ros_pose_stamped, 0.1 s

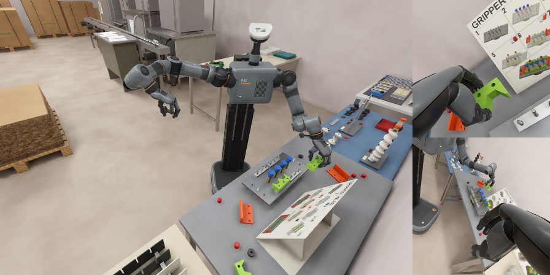R 448 -501 410, 0 1 -100, 17 98 1, 33, tips 17 22 124, 26 71 125, 6 71 124, -13 40 67. L 567 273 173, 0 -2 -100, -81 -58 1, 38, tips 16 -20 123, 26 -74 124, 6 -74 124, -14 -42 56. Base. Camera 1275 -379 898, -79 6 -61, 6 100 2
right_pose: {position: {x: 0.4477, y: -0.5011, z: 0.4104}, orientation: {x: 0.087, y: 0.996, z: 0.003, w: 0.002}}
right_gripper: {position: 0.0326}
right_thumb: {thumb_x: 0.0172, thumb_y: 0.0224, thumb_z: 0.1236}
right_index: {index_x: 0.0258, index_y: 0.0715, index_z: 0.1245}
right_middle: {middle_x: 0.0056, middle_y: 0.0714, middle_z: 0.1242}
right_ring: {ring_x: -0.0131, ring_y: 0.0404, ring_z: 0.0668}
left_pose: {position: {x: 0.5666, y: 0.2730, z: 0.1729}, orientation: {x: 0.890, y: -0.456, z: 0.002, w: 0.009}}
left_gripper: {position: 0.0379}
left_thumb: {thumb_x: 0.0161, thumb_y: -0.0196, thumb_z: 0.1234}
left_index: {index_x: 0.0260, index_y: -0.0740, index_z: 0.1244}
left_middle: {middle_x: 0.0056, middle_y: -0.0740, middle_z: 0.1244}
left_ring: {ring_x: -0.0135, ring_y: -0.0422, ring_z: 0.0562}
base: {forward: 0.0000, left: 0.0000, turn_left: 0.000}

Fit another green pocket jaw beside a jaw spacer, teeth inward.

right_pose: {position: {x: 0.4475, y: -0.5012, z: 0.4105}, orientation: {x: 0.087, y: 0.996, z: 0.004, w: 0.002}}
right_gripper: {position: 0.0325}
right_thumb: {thumb_x: 0.0171, thumb_y: 0.0220, thumb_z: 0.1236}
right_index: {index_x: 0.0254, index_y: 0.0719, index_z: 0.1245}
right_middle: {middle_x: 0.0056, middle_y: 0.0715, middle_z: 0.1242}
right_ring: {ring_x: -0.0132, ring_y: 0.0404, ring_z: 0.0669}
left_pose: {position: {x: 0.5609, y: 0.2190, z: 0.1748}, orientation: {x: 0.889, y: -0.457, z: 0.001, w: 0.011}}
left_gripper: {position: 0.0230}
left_thumb: {thumb_x: 0.0199, thumb_y: -0.0502, thumb_z: 0.1143}
left_index: {index_x: 0.0250, index_y: -0.0575, index_z: 0.1205}
left_middle: {middle_x: 0.0056, middle_y: -0.0583, middle_z: 0.1195}
left_ring: {ring_x: -0.0134, ring_y: -0.0422, ring_z: 0.0561}
